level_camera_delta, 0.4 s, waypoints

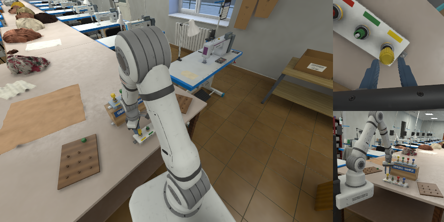R -182 636 441, 0 100 0, -6 0 -100, 32. Base. Camera 730, 0 73 69, 100 0 0

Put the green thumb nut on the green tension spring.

R411493493499441499500 B500500500
